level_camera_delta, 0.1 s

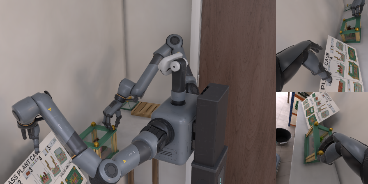R -153 842 1530, 0 100 1, -83 0 -56, 17, tips 17 29 123, 25 62 124, 6 63 125, -14 42 57. L -422 682 1121, 0 100 1, 37 1 -93, 96, tips 17 13 122, 29 -106 123, 6 -107 125, -18 -107 121. Camera 1015, -1 39 92, 100 3 0

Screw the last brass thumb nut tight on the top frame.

R497499501500490500501t500499500i500501500m500501500r500500500 L500500501500500500500
